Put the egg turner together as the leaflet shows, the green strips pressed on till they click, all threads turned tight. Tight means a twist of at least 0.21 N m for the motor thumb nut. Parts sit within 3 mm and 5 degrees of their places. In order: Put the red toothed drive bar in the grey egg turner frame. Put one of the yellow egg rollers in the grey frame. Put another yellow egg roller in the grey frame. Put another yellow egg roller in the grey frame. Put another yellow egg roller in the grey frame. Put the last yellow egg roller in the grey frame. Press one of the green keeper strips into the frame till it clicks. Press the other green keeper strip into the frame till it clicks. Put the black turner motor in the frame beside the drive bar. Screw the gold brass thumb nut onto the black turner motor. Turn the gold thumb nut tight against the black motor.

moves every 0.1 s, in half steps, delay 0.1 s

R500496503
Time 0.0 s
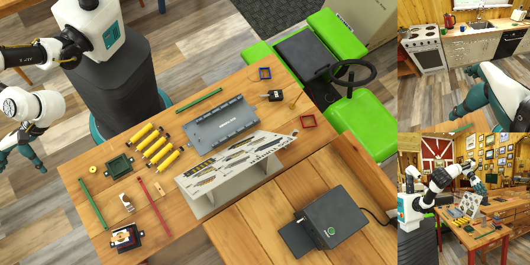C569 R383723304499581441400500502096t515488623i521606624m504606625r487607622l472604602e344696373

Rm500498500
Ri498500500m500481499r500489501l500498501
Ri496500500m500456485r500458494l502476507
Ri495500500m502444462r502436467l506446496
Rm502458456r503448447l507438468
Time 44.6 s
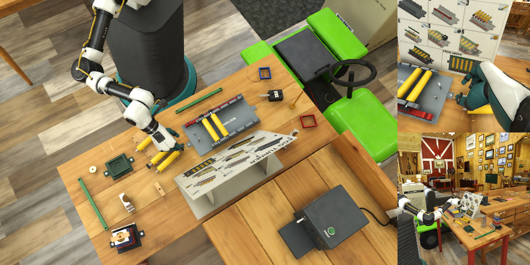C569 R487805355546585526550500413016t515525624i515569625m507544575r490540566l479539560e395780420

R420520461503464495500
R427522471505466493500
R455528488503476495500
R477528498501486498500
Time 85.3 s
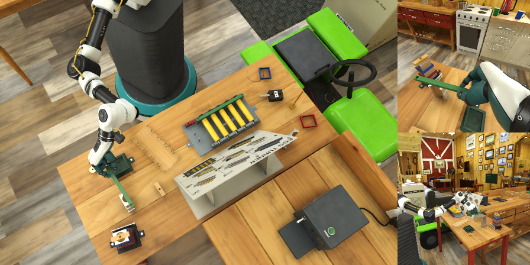C569 R436782320532584456420499440001t516535624i516558626m506545563r490542556l478542551e396776418

R606496564503460500500
R608506563502454501500
R608512563502450501500
R605516559502448501500t502513496i503487495r500501500
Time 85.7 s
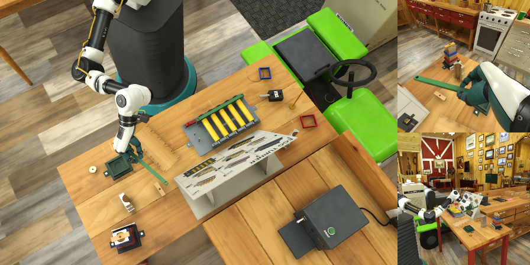C569 R458783334542585468441499419001t516535624i516558626m507545563r490543556l478542551e400782419

R608518558502448501500t502512496i502488495
R609518557502448501500t502513496i502486495
R609516554502450501500t501509497i501491497
R611516550500452500500t501508498i501492498
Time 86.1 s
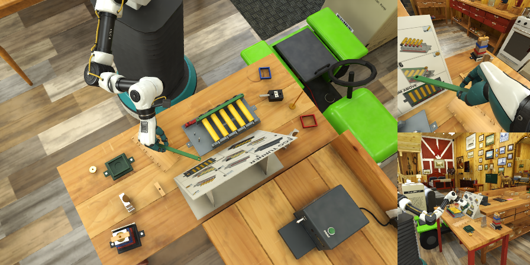C569 R481787347549586487475500403001t516535625i516558626m507545563r490543556l478542551e414793421

R613516547501452498500t501507498i501493498m500500501r500500501
R613514544500454497500r500499501l501499501
R616514544500454497500m500499502
R617514542500456497500t501508498i501492497
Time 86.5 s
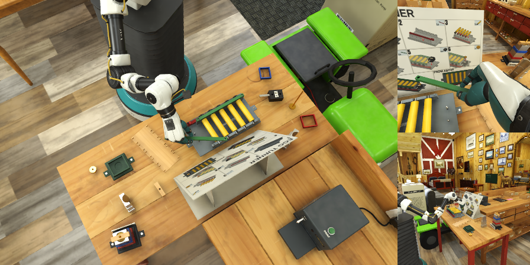C569 R509792358551586507514500401002t516535625i516559626m507545564r490542557l478541552e435799426

R617514538501458496500r500500501
R616520537501460496500t501509497i502490497
R608528534501462496500t501511496i502489496m500501499r500501499
R592540530501468496500t501513496i502488496l500501499
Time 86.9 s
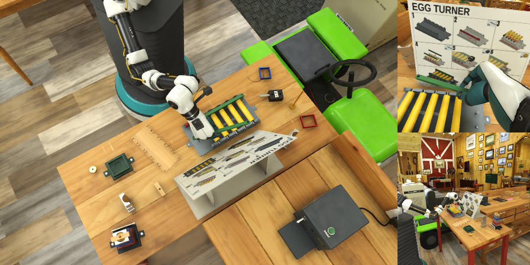C569 R531796365549584522540501408001t516535625i516558626m507544565r490542558l479541552e454797432

R570548522501476496500t501513496i502486495
R540546513500488497500t501515495i502485494m500500499
R513536506500496500500
R499520502500500500500t501513496i502487496
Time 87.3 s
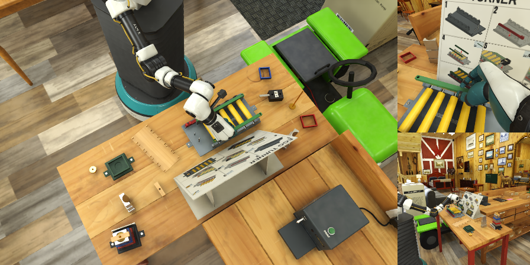C569 R544807369546584530553500415001t516535624i516558625m507545563r490543556l478542551e460796435

Rt501508498i501492498
R498498503t501507498i501493498
Rm500500501r500499501l500499501
R498498503
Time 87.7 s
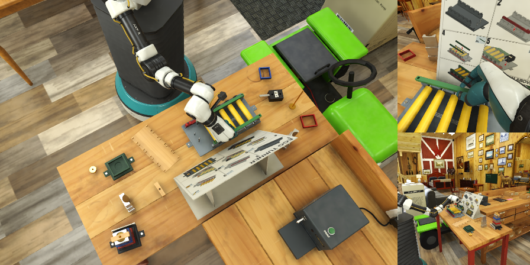C569 R544808369547583530553500415002t516535625i516558626m507545563r490543556l478542551e460796435

R494508501502504494500m500500502
R492518501502506490500
R493524503
R498520503
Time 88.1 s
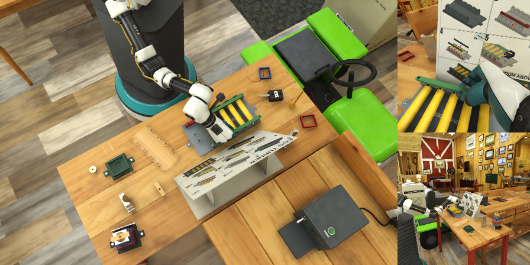C569 R543811369551581529551499414002t516535625i516558626m507545565r490542557l478541552e457800436

R500512503501500498500
hold
hold
hold
